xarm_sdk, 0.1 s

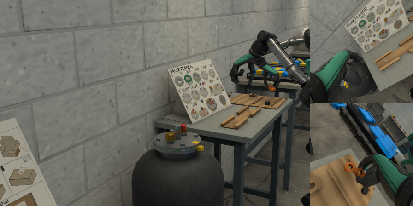R 505 -164 91, 1 0 -100, -78 -63 -1, 23, tips 15 28 124, 24 65 126, 7 66 125, -10 43 56, -22 41 51. L 339 399 231, -1 -1 -100, -99 -17 1, 44, tips 15 -17 125, 24 -76 125, 6 -77 125, -10 -40 66, -22 -39 60. Base. Camera -533 1794 567, 69 -67 -26, -70 -71 -3
right.set_servo_cartesian([504.8, -163.8, 90.7, -179.6, 0.0, -51.0])
right.set_gripper_position(203)
right.move_thumb(15.3, 27.6, 124.0)
right.move_index(23.7, 65.0, 125.5)
right.move_middle(6.5, 66.1, 125.0)
right.move_ring(-10.0, 43.3, 55.8)
right.move_little(-21.7, 41.3, 50.8)
left.set_servo_cartesian([339.3, 399.2, 231.1, 179.6, -0.4, -80.2])
left.set_gripper_position(391)
left.move_thumb(15.1, -17.2, 124.5)
left.move_index(23.8, -76.1, 125.4)
left.move_middle(6.4, -76.7, 125.4)
left.move_ring(-9.6, -40.4, 66.4)
left.move_little(-21.7, -39.5, 59.6)
base.move(0.0, 0.0, 0.0)

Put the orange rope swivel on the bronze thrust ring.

right.set_servo_cartesian([492.4, -163.6, 104.2, -179.6, 0.3, -31.4])
right.set_gripper_position(71)
right.move_thumb(17.3, 48.2, 117.3)
right.move_index(22.0, 54.6, 122.6)
right.move_middle(6.1, 56.8, 121.3)
right.move_ring(-10.2, 43.6, 55.6)
right.move_little(-21.3, 41.3, 50.8)
left.set_servo_cartesian([339.1, 399.0, 231.4, 179.7, -0.4, -80.2])
left.move_thumb(15.1, -17.3, 124.5)
left.move_ring(-9.6, -40.4, 66.5)
left.move_little(-21.3, -39.5, 58.9)
base.move(0.0, -0.2, 0.0)
